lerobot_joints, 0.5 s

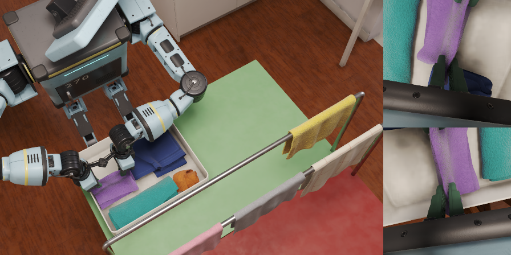R joints 120 45 -118 120 83 -55 -16, 422 -162 873, 6 21 -98, 100 -1 6, 8. L joints 97 12 -91 100 71 -76 -2, 426 -62 872, 7 -23 -97, -100 0 -7, 9. Torso joints 443. Base. Camera 1155 -113 2372, -44 21 -87, 51 86 -4
{"right_j1.pos": 119.7, "right_j2.pos": 45.3, "right_j3.pos": -117.9, "right_j4.pos": 119.5, "right_j5.pos": 83.2, "right_j6.pos": -55.0, "right_j7.pos": -15.7, "right_grip.pos": 7, "left_j1.pos": 96.7, "left_j2.pos": 11.9, "left_j3.pos": -90.5, "left_j4.pos": 99.6, "left_j5.pos": 70.5, "left_j6.pos": -75.7, "left_j7.pos": -2.0, "left_grip.pos": 8, "t1.pos": 442.6, "forward.pos": 0.0, "left.pos": 0.0, "turn_left.pos": 0.0}

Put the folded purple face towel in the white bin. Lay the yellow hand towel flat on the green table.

{"right_j1.pos": 119.1, "right_j2.pos": 45.4, "right_j3.pos": -118.6, "right_j4.pos": 120.6, "right_j5.pos": 80.7, "right_j6.pos": -54.9, "right_j7.pos": -13.9, "right_grip.pos": 5, "left_j1.pos": 96.0, "left_j2.pos": 12.0, "left_j3.pos": -91.2, "left_j4.pos": 100.5, "left_j5.pos": 69.4, "left_j6.pos": -75.4, "left_j7.pos": -1.2, "left_grip.pos": 4, "t1.pos": 442.6, "forward.pos": 0.0, "left.pos": 0.1, "turn_left.pos": 0.0}
